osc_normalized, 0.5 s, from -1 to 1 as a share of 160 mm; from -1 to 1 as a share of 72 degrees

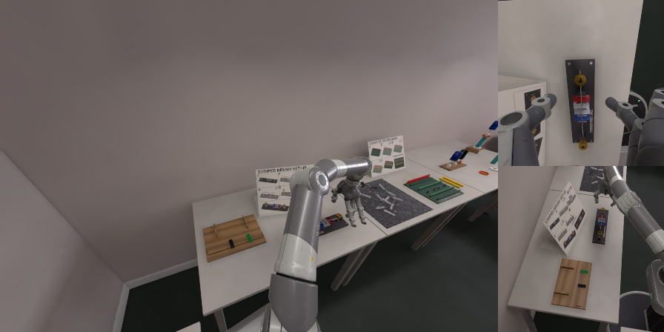R 370 -644 145, 1 -1 -100, -98 21 -1, 89, tips 0 -57 176, 30 123 158, 0 56 178, -30 123 158. Camera 19 115 850, 75 -38 -55, -45 -89 0

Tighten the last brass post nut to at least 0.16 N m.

[0.065, 0.520, 0.311, 0.007, -0.003, 0.056, -0.18, 0.000, 0.000, 0.000, 0.000, 0.000, 0.000, 0.000, 0.000, 0.000, 0.000, 0.000, 0.000]
